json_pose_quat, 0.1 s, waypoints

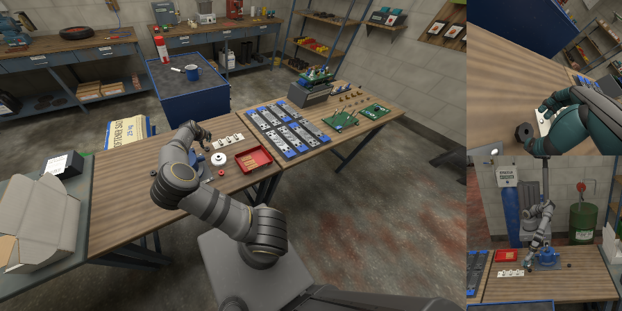R 581 2 58, 0 0 -100, 66 -75 0, 40, tips 13 13 104, 20 66 105, 5 66 105. Base. Camera 8 125 660, 56 -28 -78, -45 -89 0
{"arm": {"position": [0.581, 0.002, 0.058], "rotation": [0.001, -0.935, -0.354, 0.001], "gripper": 0.040, "thumb": [0.013, 0.013, 0.104], "index": [0.020, 0.066, 0.105], "middle": [0.005, 0.066, 0.105]}, "base": [0.000, 0.000, 0.000]}

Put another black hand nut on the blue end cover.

{"arm": {"position": [0.580, 0.001, 0.053], "rotation": [0.000, -0.934, -0.358, 0.000]}, "base": [0.000, -0.001, 0.000]}
